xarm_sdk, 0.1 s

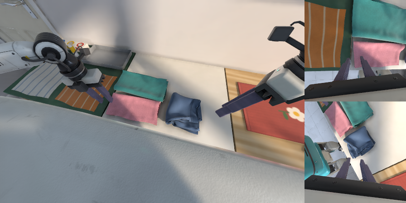R 334 -179 971, -9 29 -95, 75 -61 -26, 39. L 321 296 857, 2 -17 -99, 22 -96 17, 41. Base. Head 14 60. Camera 134 16 1276, 48 12 -87, 25 -97 0
right.set_servo_cartesian([333.5, -179.4, 971.3, -164.8, -9.0, 48.2])
right.set_gripper_position(260)
left.set_servo_cartesian([321.0, 296.0, 856.6, 170.5, 1.1, 12.6])
left.set_gripper_position(273)
base.move(0.0, 0.0, 0.0)
head.move(14.4, 60.2)

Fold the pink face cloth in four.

right.set_servo_cartesian([333.5, -179.5, 971.2, -164.8, -9.0, 48.2])
left.set_servo_cartesian([324.0, 289.2, 858.2, 171.5, 1.1, 10.2])
base.move(-0.2, 0.0, 0.0)
head.move(14.2, 60.1)
